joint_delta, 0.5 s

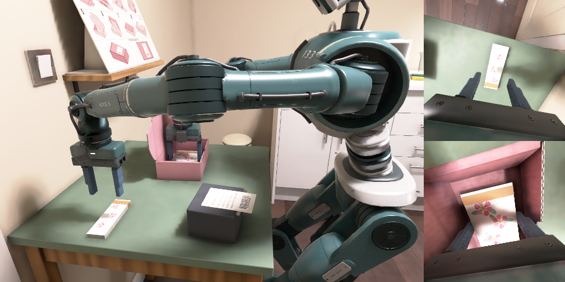R joints 83 15 -98 80 85 -79 -31, 489 -25 809, 0 0 -100, -99 -13 0, 89. L joints 96 38 -110 66 101 -79 -60, 577 298 869, -1 1 -100, 100 8 -1, 58. Torso joints 339. Base. Camera 186 785 1217, 23 -90 -37, -97 -24 -2

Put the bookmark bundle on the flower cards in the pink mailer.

R511503509509508487503515 L449488502476483540493500 B500500500
